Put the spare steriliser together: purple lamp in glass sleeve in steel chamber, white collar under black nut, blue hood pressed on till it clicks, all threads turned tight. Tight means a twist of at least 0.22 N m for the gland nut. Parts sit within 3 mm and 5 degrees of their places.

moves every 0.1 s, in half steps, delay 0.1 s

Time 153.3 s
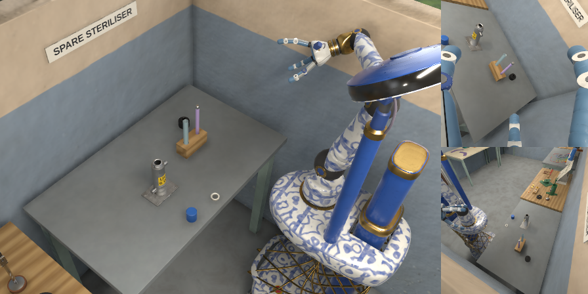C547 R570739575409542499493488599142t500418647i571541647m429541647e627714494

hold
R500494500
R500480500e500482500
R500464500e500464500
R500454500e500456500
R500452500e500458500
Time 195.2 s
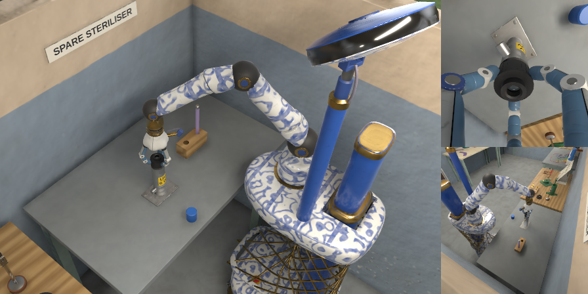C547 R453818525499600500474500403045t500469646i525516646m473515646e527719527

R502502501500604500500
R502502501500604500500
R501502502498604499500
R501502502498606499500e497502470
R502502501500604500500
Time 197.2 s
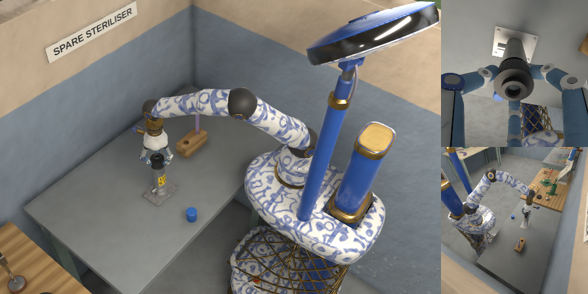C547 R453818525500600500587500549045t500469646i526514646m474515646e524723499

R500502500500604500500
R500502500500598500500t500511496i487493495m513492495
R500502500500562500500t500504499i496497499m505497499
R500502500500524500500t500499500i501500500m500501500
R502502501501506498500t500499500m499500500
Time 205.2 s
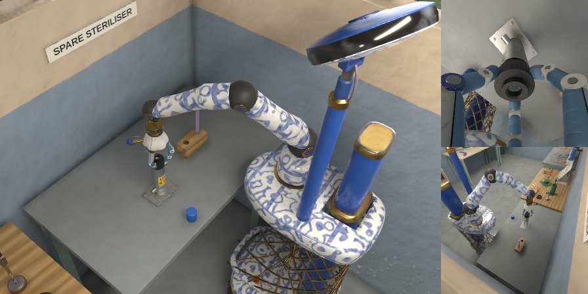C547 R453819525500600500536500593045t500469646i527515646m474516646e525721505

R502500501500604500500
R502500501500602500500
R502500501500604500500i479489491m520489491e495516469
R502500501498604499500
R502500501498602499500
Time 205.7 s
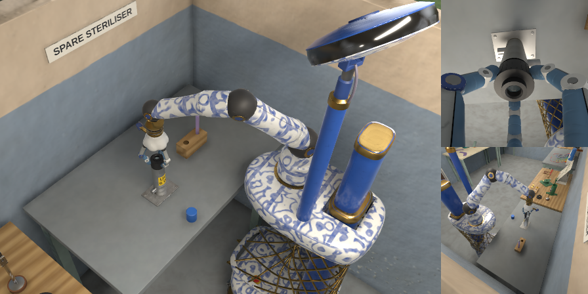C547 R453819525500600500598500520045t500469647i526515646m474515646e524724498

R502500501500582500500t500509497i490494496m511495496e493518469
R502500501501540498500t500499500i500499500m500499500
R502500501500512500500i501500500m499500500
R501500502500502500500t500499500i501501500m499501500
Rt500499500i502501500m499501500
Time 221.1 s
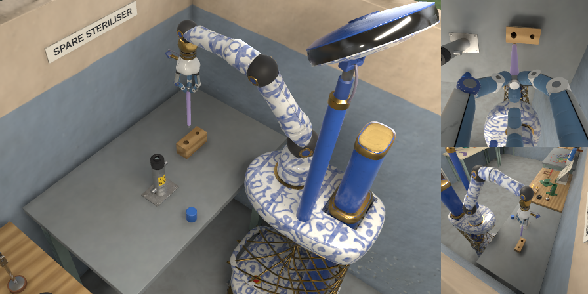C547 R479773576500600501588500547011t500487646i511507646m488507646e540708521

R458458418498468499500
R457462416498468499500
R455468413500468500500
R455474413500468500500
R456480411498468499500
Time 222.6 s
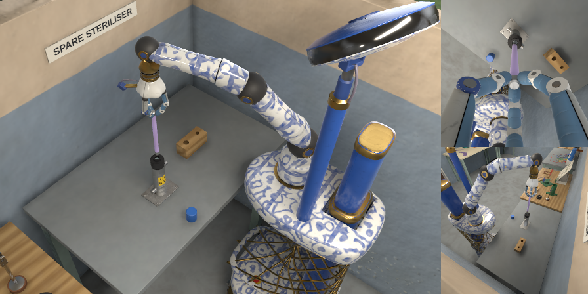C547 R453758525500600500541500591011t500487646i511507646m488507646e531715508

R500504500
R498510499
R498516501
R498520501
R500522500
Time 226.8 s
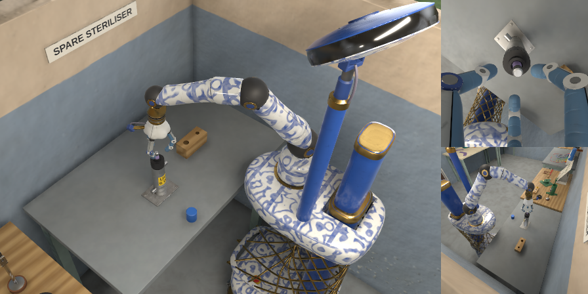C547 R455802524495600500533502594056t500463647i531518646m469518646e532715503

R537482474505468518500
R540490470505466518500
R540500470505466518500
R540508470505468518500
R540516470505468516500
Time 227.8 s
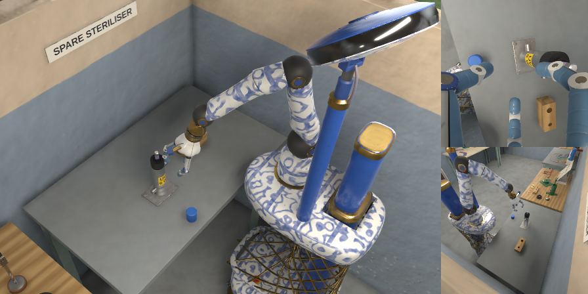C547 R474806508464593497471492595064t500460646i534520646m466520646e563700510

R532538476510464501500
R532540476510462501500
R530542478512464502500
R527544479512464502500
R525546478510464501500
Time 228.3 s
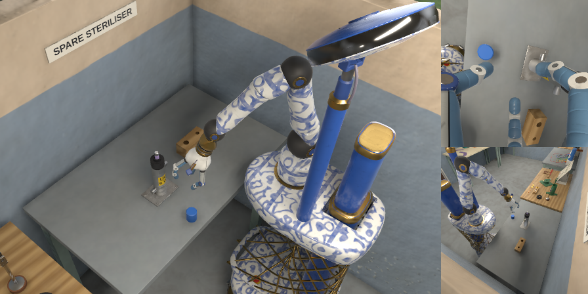C547 R483817501464593495440481578064t500460646i534520646m466520646e563700509

R524548482510464501500
R524548484512464502500
R522550484512464502500
R517550484510464503500
R516550488510464503500
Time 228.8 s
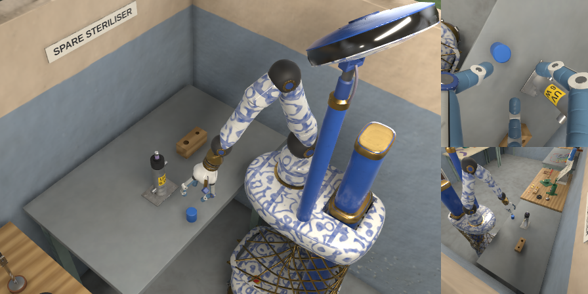C547 R489831496465593493418473551064t500460646i534520646m466520646e555702508

R511550491512464502500
R509548492512468502500
R506538495508476502500
R502522499503484503500
R500510500501492502500
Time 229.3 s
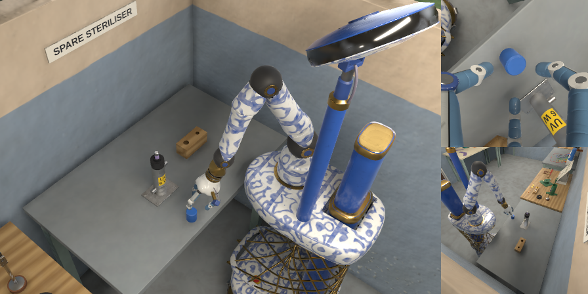C547 R492844494465593491408468523064t500460646i534520646m466520646e542708508

hold
hold
hold
R496506499t500501500i499499500m501499500
R489514497t500507499i492495499m507495499
R480524496t500502500i498498500m502498500
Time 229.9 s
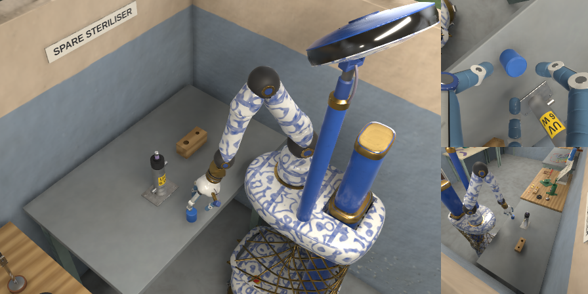C547 R492845494465593491408467521064t500460646i534520646m466520646e540709508

R476532495t500507498i491495498m509495498
R480536496t500499501i502501501m499501501
R489538497i502501501
R496534499
R500528500t500502500i498499500m502499500
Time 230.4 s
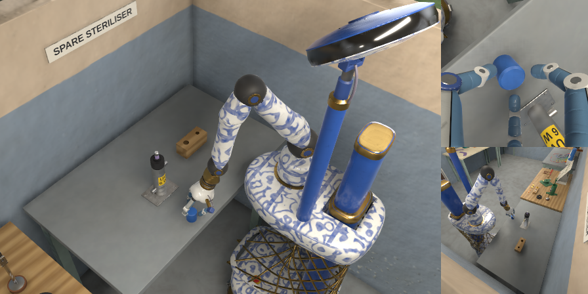C547 R487854493465593491408467521054t500464646i530517646m470517646e530717507

R500518500t500506500i496497500m504497500
R500510500
Rt500505500i496498500m504497500
Rt500506500i496498500m504498500
R500500500i496498500m504498500
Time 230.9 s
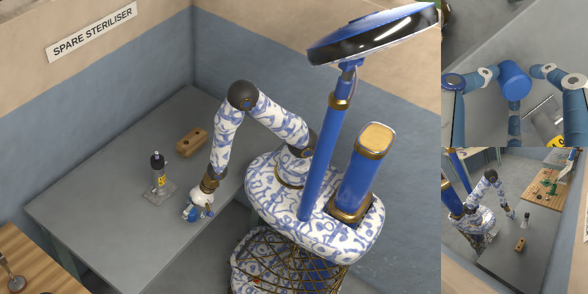C547 R486859493465593491408467521046t500469647i527515647m473515647e525721506

Rt500506500i496498500m504498500
R500498500t500504498i495497498m505497498
R500492500t500511496i486492494m514491494
R500482500t500518492i477487488m523486488
R499458504500502500500t500520491i476486487m524486487
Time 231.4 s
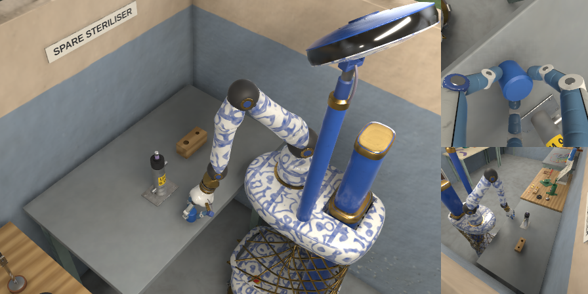C547 R486858493465593491408467521039t500473647i524514646m476514646e526720506

R496434507501504498500i477487488
R490414512501508498500i478488489
R482402519500512500500
R473398525500512500500
R465398531500512500500
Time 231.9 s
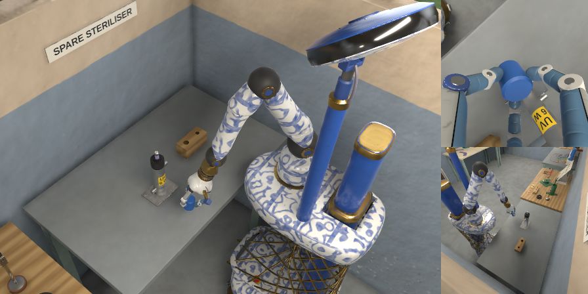C547 R484839496464593493409467526037t500474646i523513645m477514646e543708508

R462400536500512500500
R459402540500512500500
R456408543500512500500
R451412546501512498500
R445418550502514499500
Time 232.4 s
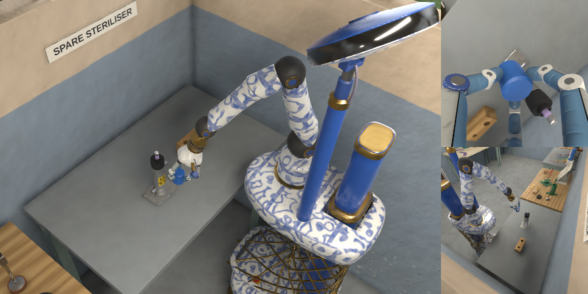C547 R474812506464593496413467536037t500474646i523513645m477514646e559701511

R441426555502514501500
R438446559499512502500
R438466559499510502500
R451486546500508500500
R468500528i478489489m522485487
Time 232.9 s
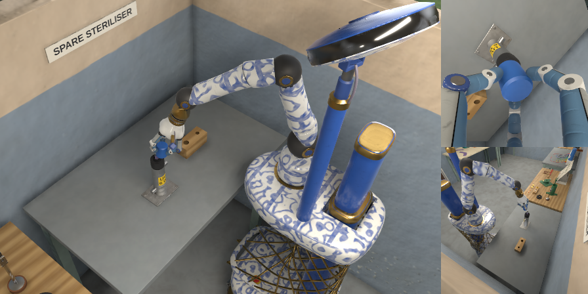C547 R457795521464593500417468545037t500474646i523513645m477514646e554702513

R485504514501502502500
hold
hold
hold
R498504501501500496500
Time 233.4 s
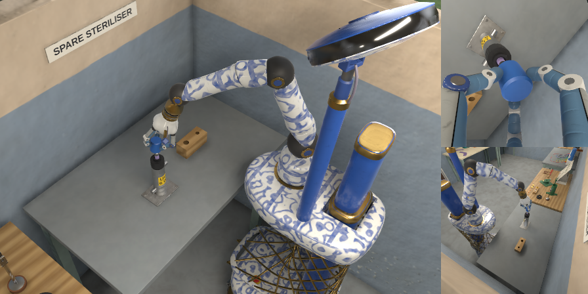C547 R453795525464593501418467547036t500474646i523513645m477513646e550703513

R498512501502500494500
R498522501500500492500
R500530500501500490500
R498534499500500492500
R498534499
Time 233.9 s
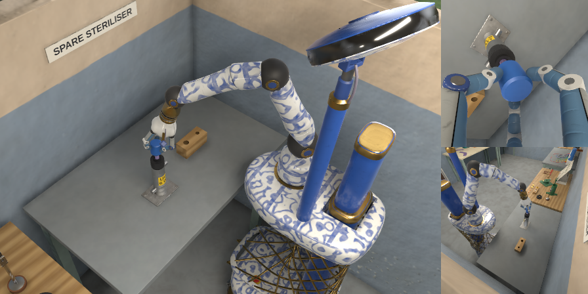C547 R453800525469595502416472547036t500474646i523513645m477513646e546706513

R499530502
R501524502
R502520501
R501518498
R500518500
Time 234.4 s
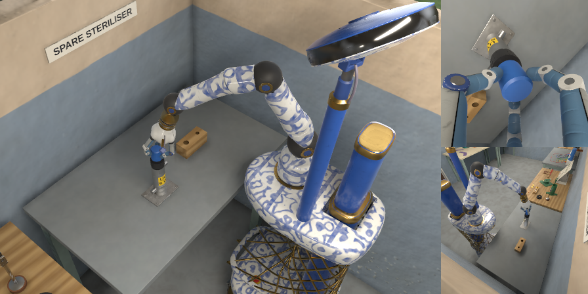C547 R453808525471596502416473547036t500474646i522513645m477513646e542708513

R500516500
R498518501
R498520501
Ri478486489m523486489
hold
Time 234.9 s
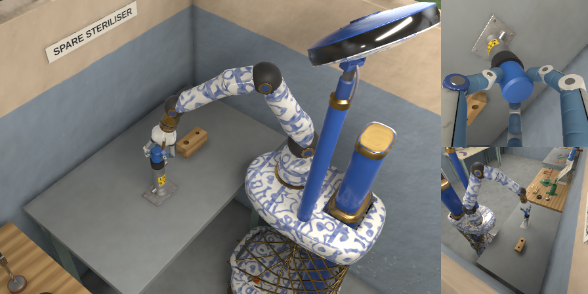C547 R453810525470595502416473547036t500475646i522514645m477514645e541708512

hold
R498514501
R498510501
R498502501
R498496501
R498492501
R500490500e502496492
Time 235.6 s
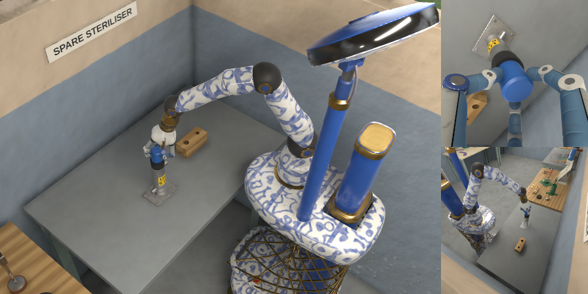C547 R453809525471596502416474547036t500475646i523513645m477514646e541708512

hold
R500492500
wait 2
R500496500t500510496i488494495m512494495
R500498500t500501500i500500501m501500500
Rt500499500i501501500m499501500
Rt500499500i501501500m499501500
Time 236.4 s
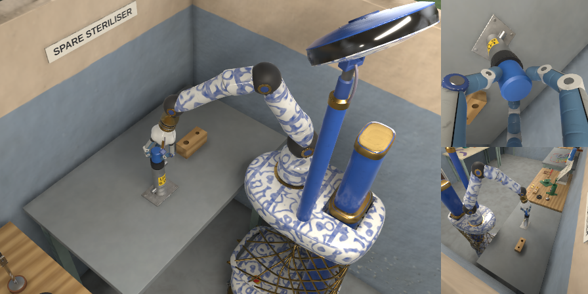C547 R453809525471596502416473547038t500473647i523512646m476513646e541708511

R500500500t500499499i501501499m499501499
Rt500498499i502501499m498501499
Rt500493500i506504500m494504500
hold
Ri505503501m496503501
R502502501
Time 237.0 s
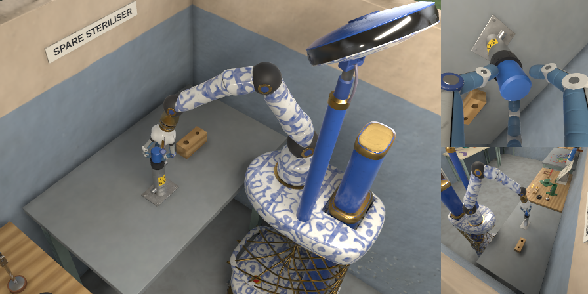C547 R453809525471596502416473547052t500466647i528516646m470517646e541708512

hold
Ri501501500
hold
hold
R502492501t500495500i504503500m496503500
R504484499
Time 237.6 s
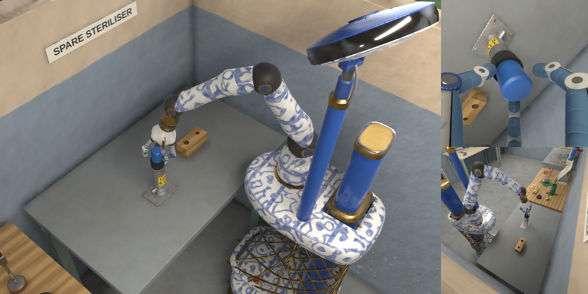C547 R453809525471596502416473547057t500464647i531518647m469518647e541708512

R511472499
R515458500i502501500m498501500
R517444499
R520434498t500498500i502501500m498501500
R523428499i502501500m498501500
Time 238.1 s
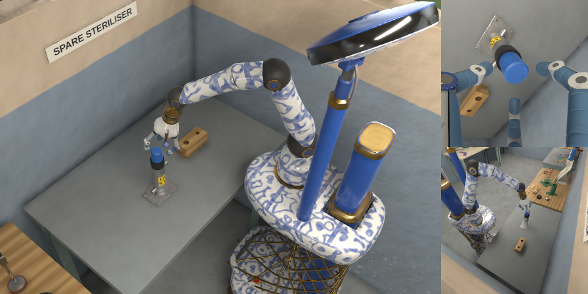C547 R456797525470596502416473547066t500459647i535521647m465521647e548704512

R523428499
R517442499
R511462499
hold
R502496501
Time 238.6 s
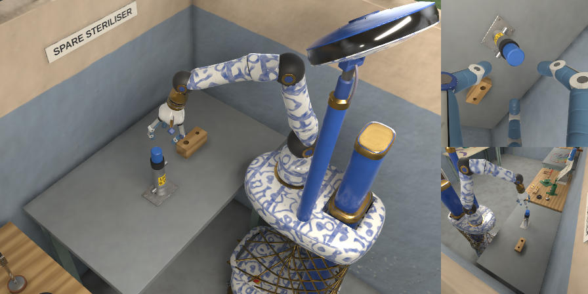C547 R461783524470596502416473547069t500458647i537521646m463521647e558700514

hold
hold
hold
hold
hold
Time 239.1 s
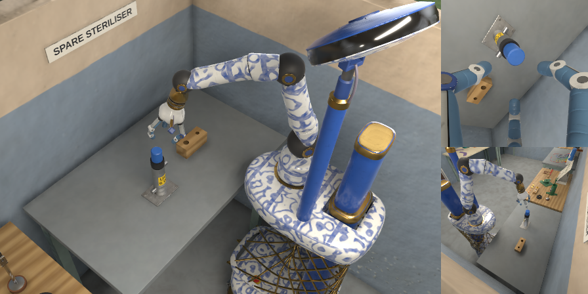C547 R461783524471596502416473547069t500458647i537521646m463521647e558700514

hold
hold
hold
hold
hold
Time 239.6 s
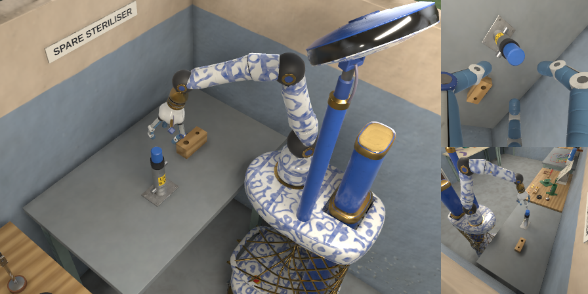C547 R461783524471596502416473547069t500458647i537521646m463521647e558700514

done
